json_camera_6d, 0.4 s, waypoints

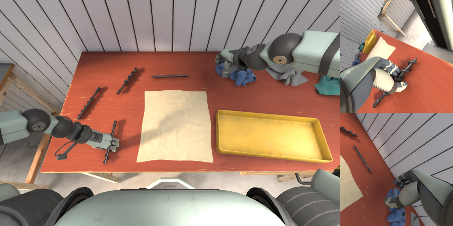R 201 -176 640, -4 35 94, -26 -91 33, 42, tips 13 12 104, 18 67 105, 3 67 105, -10 67 102. L -248 143 660, 0 46 89, -100 -8 4, 27, tips 13 -19 105, 18 -60 105, 3 -59 105, -10 -59 102. Base. Head 0 62. Camera 1514, 0 -47 -88
{"right": {"position": [0.201, -0.176, 0.640], "rotation": [-0.965, 0.230, -0.123, -0.258, -0.909, 0.326], "gripper": 0.042, "thumb": [0.013, 0.012, 0.104], "index": [0.018, 0.067, 0.105], "middle": [0.003, 0.067, 0.105], "ring": [-0.010, 0.067, 0.102]}, "left": {"position": [-0.248, 0.143, 0.660], "rotation": [-0.085, 0.883, -0.461, -0.996, -0.075, 0.040], "gripper": 0.027, "thumb": [0.013, -0.019, 0.105], "index": [0.018, -0.060, 0.105], "middle": [0.003, -0.059, 0.105], "ring": [-0.010, -0.059, 0.102]}, "base": [0.000, 0.000, 0.000], "head": [0.001, 1.082]}

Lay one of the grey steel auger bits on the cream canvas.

{"right": {"position": [0.200, -0.176, 0.640], "rotation": [-0.965, 0.230, -0.123, -0.258, -0.909, 0.326], "gripper": 0.042, "thumb": [0.013, 0.012, 0.104], "index": [0.018, 0.067, 0.105], "middle": [0.003, 0.068, 0.105], "ring": [-0.010, 0.067, 0.102]}, "left": {"position": [-0.247, 0.143, 0.660], "rotation": [-0.085, 0.883, -0.461, -0.996, -0.075, 0.040], "gripper": 0.005, "thumb": [0.013, -0.025, 0.103], "index": [0.018, -0.054, 0.105], "middle": [0.003, -0.053, 0.106], "ring": [-0.011, -0.055, 0.102]}, "base": [0.000, 0.000, 0.000], "head": [0.004, 1.080]}
